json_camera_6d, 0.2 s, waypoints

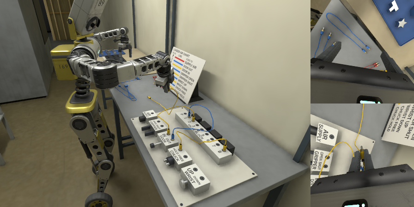R 63 -76 1003, 16 59 79, 49 -74 46, 11. L -244 -382 1553, 0 87 49, 52 -42 74, 110. Base. Camera 1491, 0 -87 -49
{"right": {"position": [0.063, -0.076, 1.003], "rotation": [-0.859, -0.315, 0.404, 0.488, -0.743, 0.457], "gripper": 0.011}, "left": {"position": [-0.244, -0.382, 1.553], "rotation": [-0.851, -0.256, 0.458, 0.525, -0.415, 0.743], "gripper": 0.110}, "base": [0.000, 0.000, 0.000]}

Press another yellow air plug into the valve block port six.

{"right": {"position": [0.095, -0.056, 0.965], "rotation": [-0.881, -0.180, 0.437, 0.410, -0.752, 0.517], "gripper": 0.000}, "left": {"position": [-0.244, -0.382, 1.553], "rotation": [-0.851, -0.256, 0.458, 0.525, -0.415, 0.743], "gripper": 0.110}, "base": [0.000, 0.000, 0.000]}
